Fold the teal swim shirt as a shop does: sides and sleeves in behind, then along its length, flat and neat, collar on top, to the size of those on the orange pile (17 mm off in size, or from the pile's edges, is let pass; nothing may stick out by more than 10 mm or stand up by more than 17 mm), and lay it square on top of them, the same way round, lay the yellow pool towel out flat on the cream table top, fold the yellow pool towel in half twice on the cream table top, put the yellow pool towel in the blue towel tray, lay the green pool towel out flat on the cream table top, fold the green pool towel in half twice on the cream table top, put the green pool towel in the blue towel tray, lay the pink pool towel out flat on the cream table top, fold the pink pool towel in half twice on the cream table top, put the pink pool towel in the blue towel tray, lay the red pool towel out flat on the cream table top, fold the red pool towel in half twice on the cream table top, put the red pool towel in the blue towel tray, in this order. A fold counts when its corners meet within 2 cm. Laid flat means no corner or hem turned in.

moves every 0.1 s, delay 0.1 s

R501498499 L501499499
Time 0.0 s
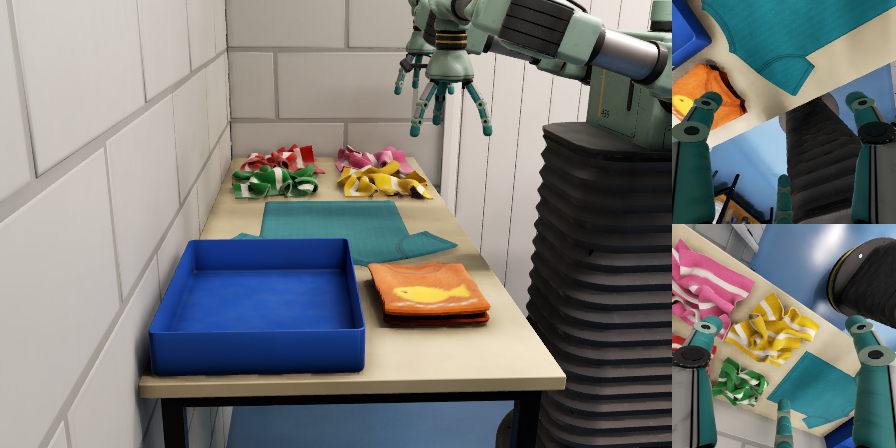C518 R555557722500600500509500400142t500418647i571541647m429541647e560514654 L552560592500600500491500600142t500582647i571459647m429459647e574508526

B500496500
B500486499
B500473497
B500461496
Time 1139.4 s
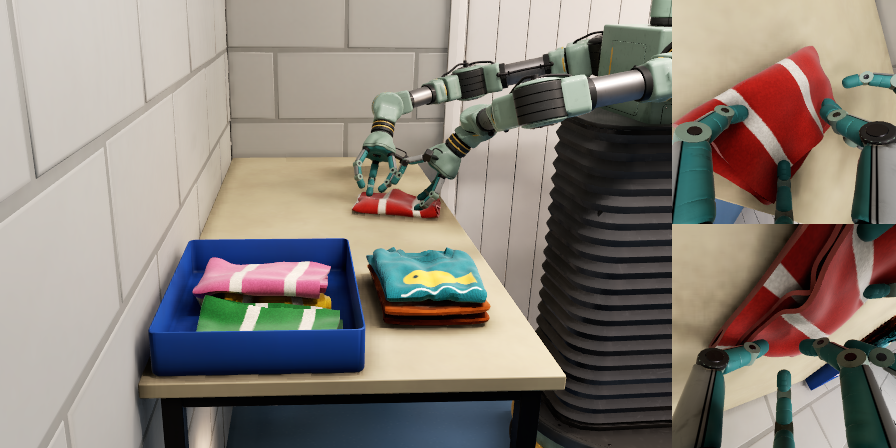C518 R520614676480577439506439421040t500472647i524514647m476514647e593556745 L545615665438578512424437515091t500553647i546473647m454473647e598547593

hold
Li501496499m499497499
Rt500499500
hold
Li501496500
Rt500498500
hold
R501500499 Li501496501m499497501
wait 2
Rt500498501
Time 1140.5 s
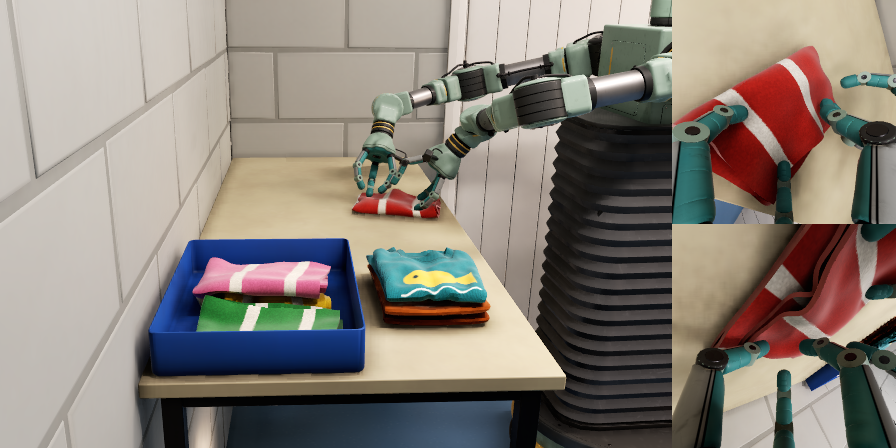C518 R520615676480577439506439421040t500472646i524514647m476514647e593556745 L545615665438578512424437515091t500553647i546473646m454473646e598548593

Li501497501
hold
hold
R502501500t500498501
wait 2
R501501499
Lm499496501
Li501496500
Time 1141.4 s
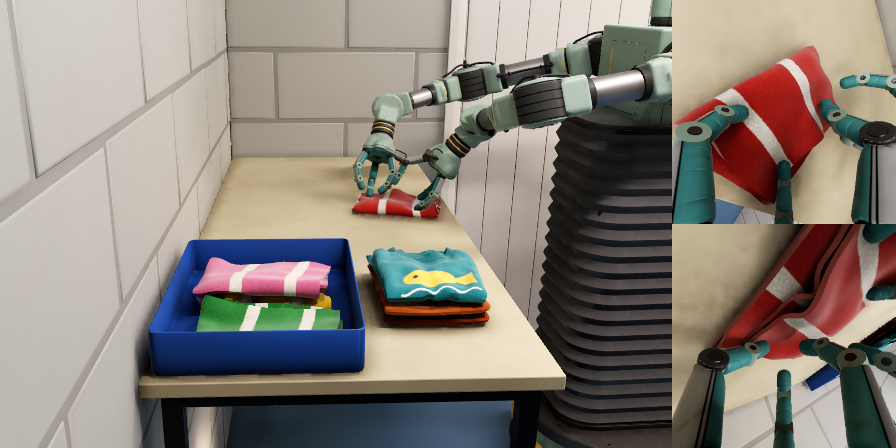C518 R520615676480577439507439421039t500473646i524514647m476514647e593556745 L545615665438578512424437515090t500553647i546474647m454474646e598547593

Rt500497501
hold
R500500501
R499500502
R498500503t500496501
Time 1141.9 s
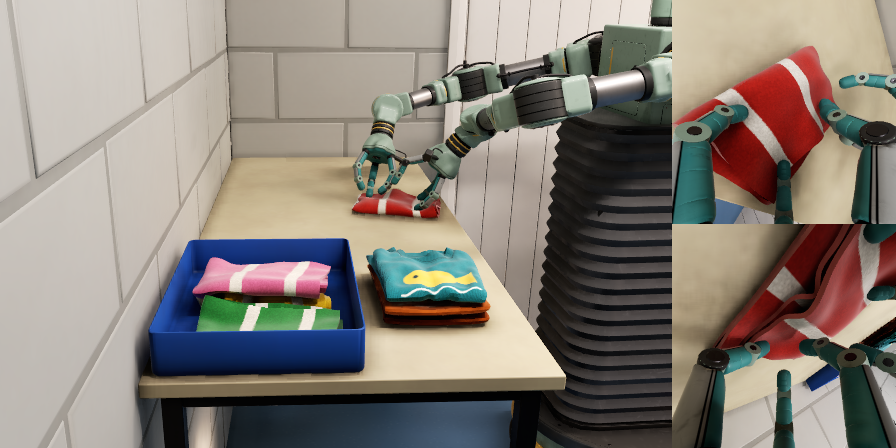C518 R520615677480577439506439421039t500473646i524514647m476514647e593556745 L545615665438578512424437515091t500553647i546473647m454473647e598548593

R498501504 Lm499497500
R497501505
R496500505t500495502
R496500506
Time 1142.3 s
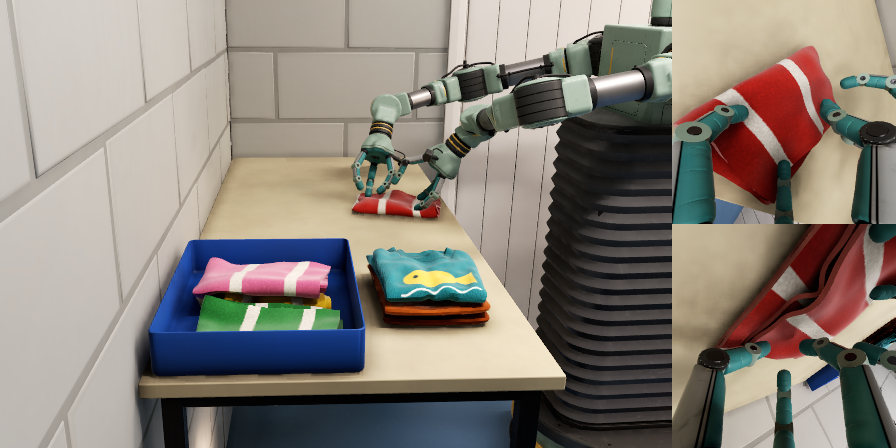C518 R519615677481577439506439421039t500474646i524514647m476514647e592556744 L545615665438578513424437515090t500553647i546474647m454474647e598548593

R496500506t500494502 Lm499496499
R496500507t500493502
R496500507
R496500507t500492502
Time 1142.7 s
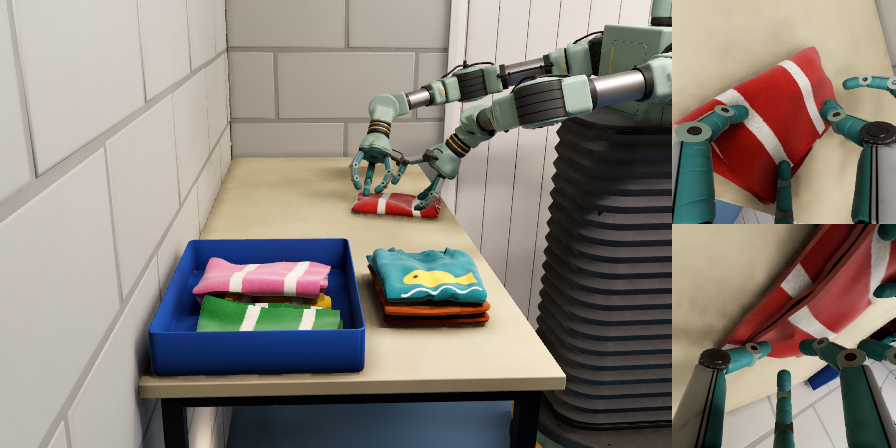C518 R517615679481577439506439421039t500474646i524514647m476514647e592556744 L545615665438578512424437515090t500553647i546473647m454474646e598548593

R496500506
R497500505
R498500504t500492502
Rt500491502
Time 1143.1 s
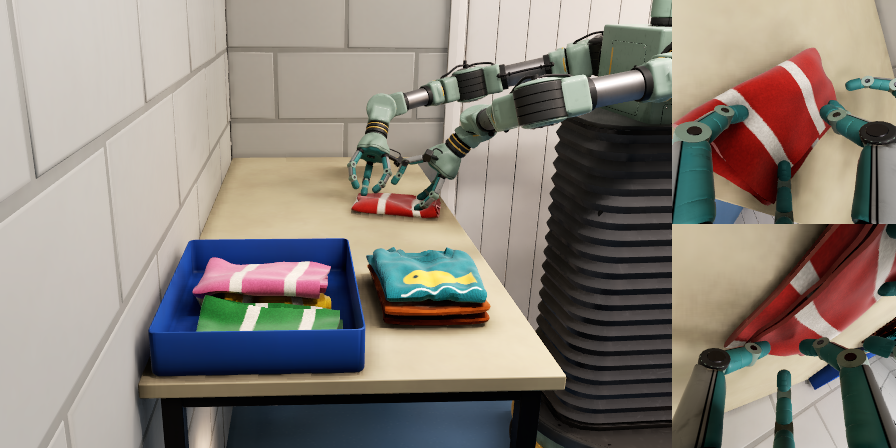C518 R516615680481577439506439421039t500474646i524514647m476514647e592556743 L545615665438578512424437515090t500553647i546473647m454474646e598548593

R499500502 Li501496500
Lm499495501
Rt500491502
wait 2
R500499502
R501496501t500491502
R501492501 Li502496500
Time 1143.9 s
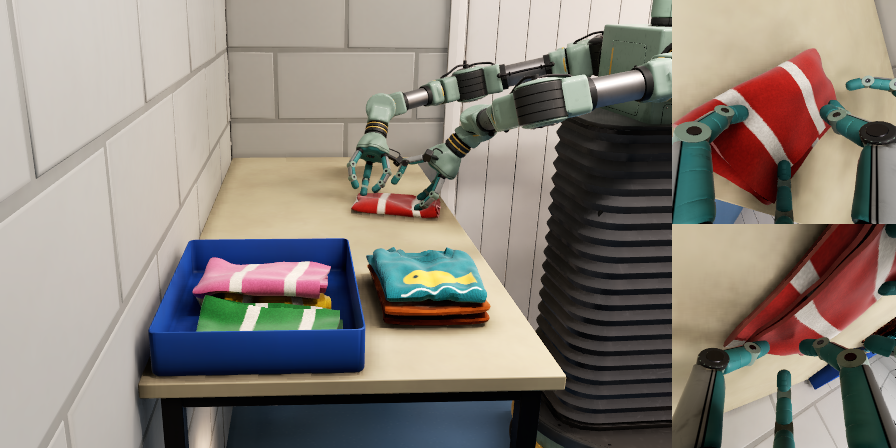C518 R516615680481577439506439421040t500472647i524514647m476514647e592556742 L545615665438577512424437515090t500553647i546473647m454474647e598548593

R500488502
R500483503t500493501 Lm499495500
R499480504
R499480505t500499500 L502503499i501497500
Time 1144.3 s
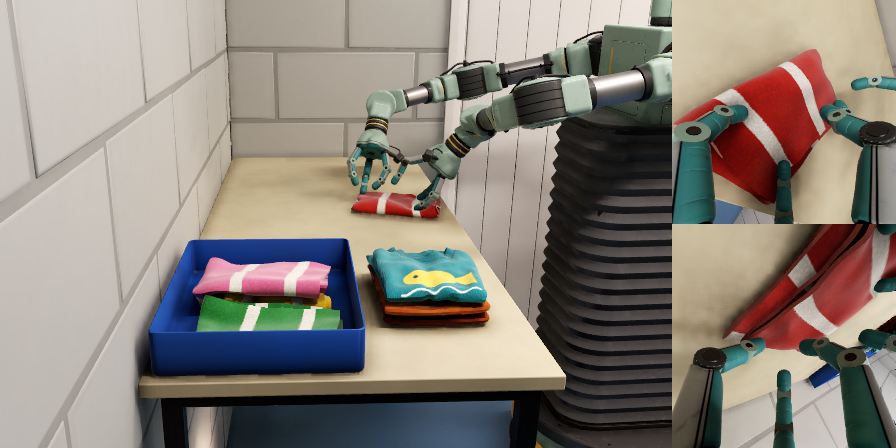C518 R516613681481577439506439421044t500466648i524514647m476514647e592554744 L545615665438578512424437515091t500553647i546473646m454473647e598548593

R499482506t500505499
R500485507t500507499
R500488506t500507499
hold
